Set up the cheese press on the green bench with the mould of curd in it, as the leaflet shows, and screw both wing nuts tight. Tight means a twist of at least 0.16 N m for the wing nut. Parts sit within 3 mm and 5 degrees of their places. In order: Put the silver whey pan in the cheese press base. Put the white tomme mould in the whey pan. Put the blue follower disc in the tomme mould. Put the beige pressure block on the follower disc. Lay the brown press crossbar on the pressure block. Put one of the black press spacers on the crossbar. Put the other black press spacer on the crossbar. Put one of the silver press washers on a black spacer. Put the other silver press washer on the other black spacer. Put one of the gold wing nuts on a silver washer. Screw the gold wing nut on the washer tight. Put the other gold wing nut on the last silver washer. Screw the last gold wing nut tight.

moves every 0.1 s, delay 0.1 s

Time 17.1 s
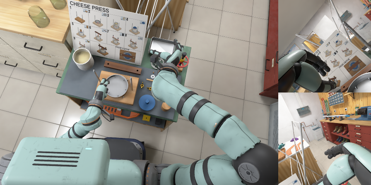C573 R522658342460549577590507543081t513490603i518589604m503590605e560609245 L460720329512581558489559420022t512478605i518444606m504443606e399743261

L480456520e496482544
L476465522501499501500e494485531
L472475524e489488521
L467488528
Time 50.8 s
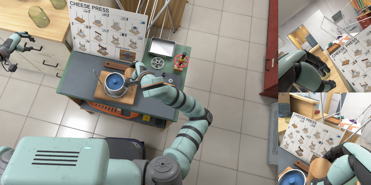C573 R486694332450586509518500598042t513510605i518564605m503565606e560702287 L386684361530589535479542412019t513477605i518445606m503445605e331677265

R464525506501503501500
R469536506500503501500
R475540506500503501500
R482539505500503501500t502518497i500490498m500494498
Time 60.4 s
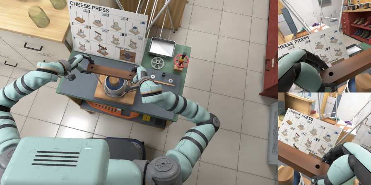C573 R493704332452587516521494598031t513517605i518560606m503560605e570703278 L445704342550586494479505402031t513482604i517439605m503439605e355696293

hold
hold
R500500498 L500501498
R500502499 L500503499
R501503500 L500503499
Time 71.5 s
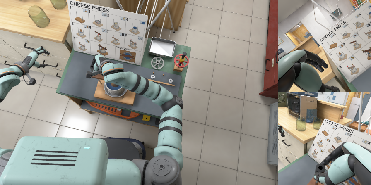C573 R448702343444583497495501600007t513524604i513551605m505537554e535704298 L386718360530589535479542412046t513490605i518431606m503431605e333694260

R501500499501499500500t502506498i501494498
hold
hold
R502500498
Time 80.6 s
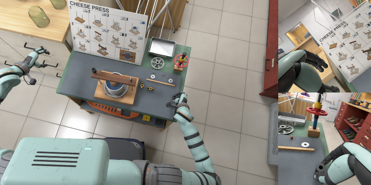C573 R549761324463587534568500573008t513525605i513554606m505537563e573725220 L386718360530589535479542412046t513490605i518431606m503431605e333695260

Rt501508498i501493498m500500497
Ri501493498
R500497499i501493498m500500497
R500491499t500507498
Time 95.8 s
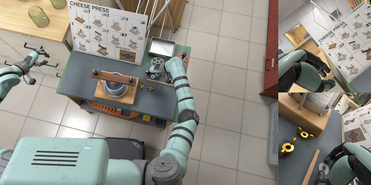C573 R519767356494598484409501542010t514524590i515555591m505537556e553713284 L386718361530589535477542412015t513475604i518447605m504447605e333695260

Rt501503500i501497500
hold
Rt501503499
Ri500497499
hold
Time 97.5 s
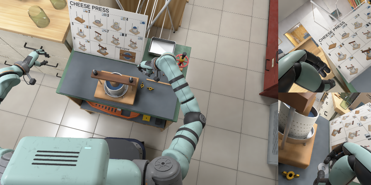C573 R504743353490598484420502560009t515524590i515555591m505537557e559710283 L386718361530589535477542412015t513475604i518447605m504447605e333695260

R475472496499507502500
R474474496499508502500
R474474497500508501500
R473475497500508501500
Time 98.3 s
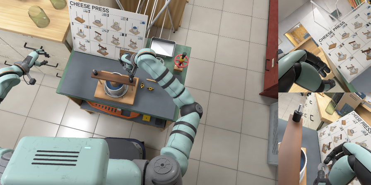C573 R479722351484598486436501577009t515524590i515555591m505537557e553701293 L386718361530589535477542412015t513475604i518447605m504447605e333695260

R471480491500507501500
R471481489500507501500e481493511
R470482488499508501500e479493511
R470484488499508501500
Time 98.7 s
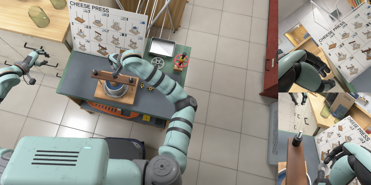C573 R466714347482597487446501584009t515524590i515555591m505537557e545697298 L386718361530589535477542412015t513475604i518447605m504447605e333695260

R470486489500507501500
R472489490500507501500
R475492491500506501500
R480494493500504501500
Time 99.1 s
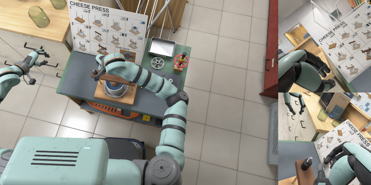C573 R452709343479597489456501590009t515524590i515555591m505537557e536693303 L386719361530589535477542412015t513475604i518447605m504447605e333695260

R487497495500503500500
R493500497500502500500
R498504498
hold
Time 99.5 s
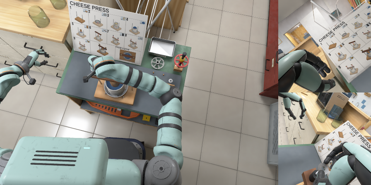C573 R447709342479597489460501591009t515524590i515555591m505537557e532693304 L386718361530589535477542412015t513475604i518447605m504447605e333695260

hold
hold
hold
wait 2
R502499498
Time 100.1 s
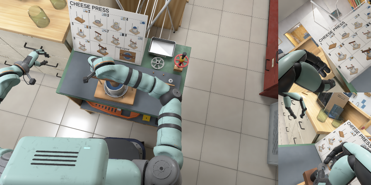C573 R447710342479597489460501591009t515524590i515555591m505537557e532693303 L386718361530589535477542412015t513475604i518447605m504447605e333695260

hold
hold
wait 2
R501499500
R501500500
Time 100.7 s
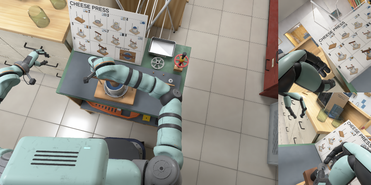C573 R447710342479597489460501591009t515524590i515555591m505537557e532693303 L386718361530589535477542412015t513475604i518447605m504447605e333695260

R501501499
R501502499
R501502499
R501501499
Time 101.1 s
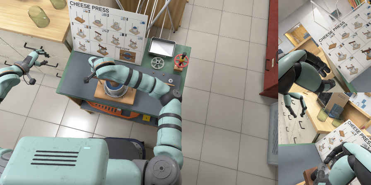C573 R447711342479597489459501591009t515524590i515555591m505537557e532694303 L386718361530589535477542412015t513475604i518447605m504447605e333695260

R501501499
hold
hold
hold
R501502498
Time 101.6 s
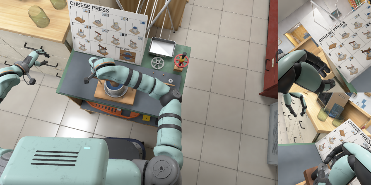C573 R447712342479597489460501591009t515524590i515555591m505537557e532695303 L386718361530589535477542412015t513475604i518447605m504447605e333695260

R501506498
R501507499
R501506499t499501500
R501503499i500499500
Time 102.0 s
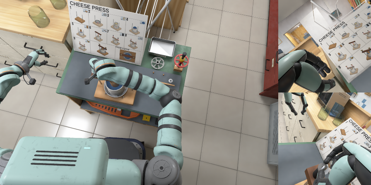C573 R447715342479597489460501591009t515524590i515555591m505537557e533697302 L386718361530589535477542412015t513475604i518447605m504447605e333695260

R501501499t500499500i500501500
Ri500502500
Rt501497500i500503500
Rt500494501i499506500m500500502
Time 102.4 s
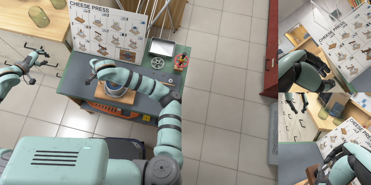C573 R447716342479597489460501591011t514523590i515556591m505537557e533697302 L386718361530589535477542412015t513475604i518447605m504447605e333695260

Rm500500504
Rt499496500m500500504
R501497499m500500503
R501489499m500500502
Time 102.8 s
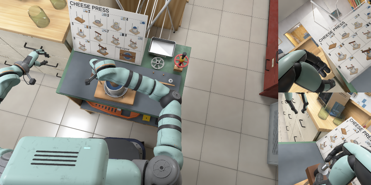C573 R447716342479597489460501591019t514517591i514561591m505537561e533697302 L386718361530589535477542412015t513475604i518447605m504447605e333695260

R502482498
R502481498
R504485499t500501500
R513492501500498500500
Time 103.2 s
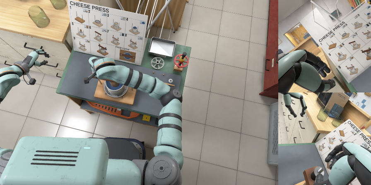C573 R447710342479597489460501591020t514517591i514561591m505537562e533693303 L386718361530589535477542412015t513475604i518447605m504447605e333695260

R524500503500496500500
R537507506501494500500e526512489
R546511508501493499500e531515485
R548514510500492499500
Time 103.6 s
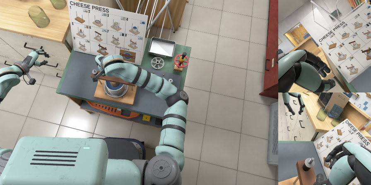C573 R460711344480597489453500588019t514517591i514561591m505537562e545697299 L386719361530589535477542412015t513475604i518447605m504447605e333695260

R548515511500492499500
R547516511501492499500
R546518511501492499500
R546520511501492499500
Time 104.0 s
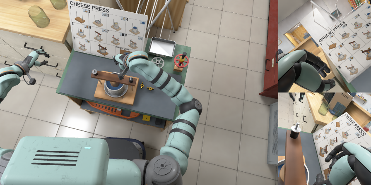C573 R481719349483598487443500582019t514517591i514561591m505537562e557701291 L386718361530589535477542412015t513475604i518447605m504447605e333695260

R547521510501492499500
R546521507500492499500e514510484
R545522504500492499500
R545524500501492498500
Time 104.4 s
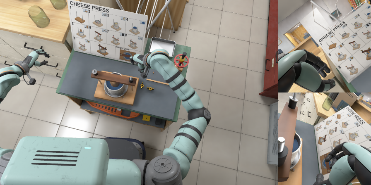C573 R501728353485598486433500574019t514517591i514561591m505537562e564705283 L386719361530589535477542412015t513475604i518447605m504447605e333695260

R545524496501492498500
R544525493501492499500
R544525492501492499500
R544525492501492499500
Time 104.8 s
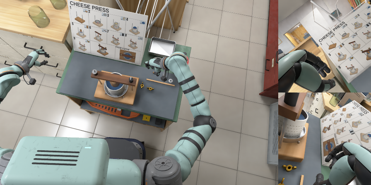C573 R521740351488598486424500565019t514517591i514561591m505537562e570708275 L386718361530589535477542412015t513475604i518447605m504447605e333695260

R543526494501492499500
R542525497501492498500
R538522498500493498500
R530518499500494499500
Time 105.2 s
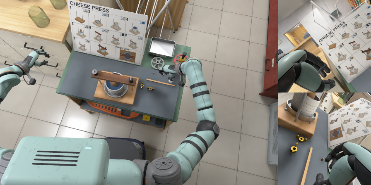C573 R540752349491599486417500555019t514517591i514561591m505537562e571709272 L386718361530589535477542412015t513475604i518447605m504447605e333695260

R522514500501496499500
R512510500501498499500
R503507499500499499500
R500503499
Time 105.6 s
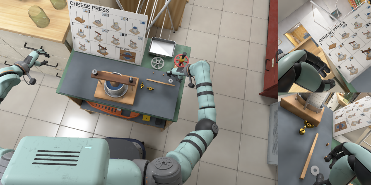C573 R548758349492599486414500551019t514517591i514561591m505537562e570710273 L386718361530589535477542412015t513475604i518447605m504447605e333695260

hold
hold
hold
hold
R497505499
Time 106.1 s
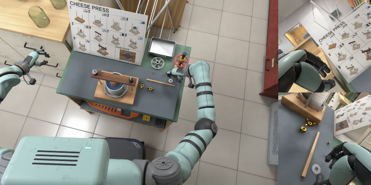C573 R548759349493599486414501551019t514517591i514561591m505537562e570710274 L386718361530589535477542412015t513475604i518447605m504447605e333695260

R493512500t500503500i500498500
R493514500t500502500
R494512500501499499500t500503499i500497499m500500498
R497510499t500499500i500500501m500500501
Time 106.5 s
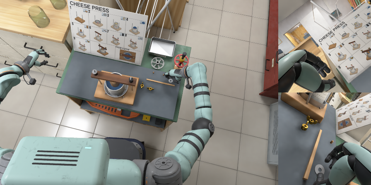C573 R545765349493599486414501550016t514520590i514559591m505537562e567712274 L386718361530589535477542412015t513475604i518447605m504447605e333695260

R498508499500500500500t500501500i500498500m500500499
R500504499i500499501m500500501
Ri500498500
Rt500503499i500497499m500500498
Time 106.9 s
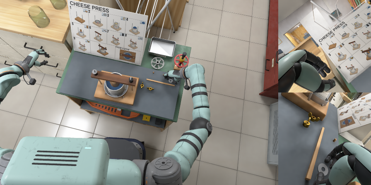C573 R545767349493599486414501550014t514520590i514558591m505537562e566713275 L386718360530589535477542412015t513475604i518447605m504447605e333695260

hold
Ri500497499m500500497
Rt500502500i500498500m500500497
Ri500498500
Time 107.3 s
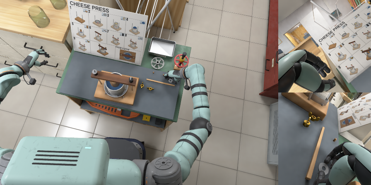C573 R545767349493599486414501550011t514523589i515555590m505537559e566713275 L386718361530589535477542412015t513475604i518447605m504447605e333695260

Rt500502500m500500497
Rt501503500i501497500
Rm500500498
hold
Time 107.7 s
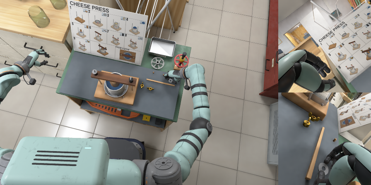C573 R545767349493599486414501550010t514523590i515555591m505537556e566713275 L386718361530589535477542412015t513475604i518447605m504447605e333695260

Ri500497499
R500499498
R500495498
R499490499i500498500
